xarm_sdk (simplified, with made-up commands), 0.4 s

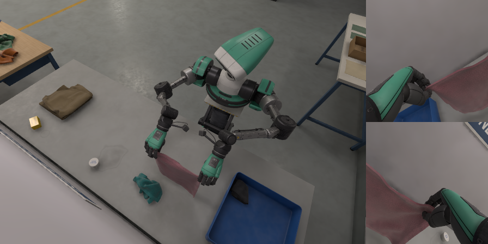R 692 -137 312, 25 0 -97, 97 -1 25, 0, tips 16 43 123, 21 57 125, 4 54 124, -13 51 122, -27 54 110. L 692 111 334, 26 -1 -97, -97 1 -26, 0, tips 16 -43 122, 21 -58 126, 4 -55 124, -12 -52 122, -27 -54 109. Base. Camera 987 130 1161, -52 -24 -82, -49 87 5
right.set_servo_cartesian([692.1, -137.1, 312.1, 165.3, -0.2, 89.6])
right.set_gripper_position(0)
right.move_thumb(15.9, 42.5, 122.6)
right.move_index(20.7, 57.1, 125.4)
right.move_middle(3.9, 54.3, 123.9)
right.move_ring(-12.7, 51.4, 122.0)
right.move_little(-27.1, 53.7, 109.6)
left.set_servo_cartesian([692.3, 111.1, 333.8, -164.9, -0.4, -90.7])
left.set_gripper_position(0)
left.move_thumb(15.9, -42.6, 122.5)
left.move_index(21.2, -58.0, 125.7)
left.move_middle(3.7, -54.7, 123.8)
left.move_ring(-12.1, -51.6, 121.6)
left.move_little(-27.1, -53.7, 109.0)
base.move(0.0, 0.0, 0.0)

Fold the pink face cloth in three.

right.set_servo_cartesian([706.3, -137.8, 292.8, 165.0, -0.2, 89.5])
right.move_thumb(16.8, 54.4, 117.6)
right.move_index(20.6, 48.6, 122.3)
right.move_middle(4.2, 53.0, 123.0)
right.move_ring(-12.7, 51.3, 122.1)
right.move_little(-27.2, 53.6, 109.6)
left.set_servo_cartesian([704.8, 111.9, 316.9, -164.7, -0.3, -90.7])
left.move_thumb(16.9, -54.2, 117.7)
left.move_index(19.9, -48.4, 122.3)
left.move_middle(4.0, -54.0, 123.8)
left.move_ring(-12.1, -51.5, 121.6)
left.move_little(-27.1, -53.6, 109.0)
base.move(0.0, -0.1, 0.0)
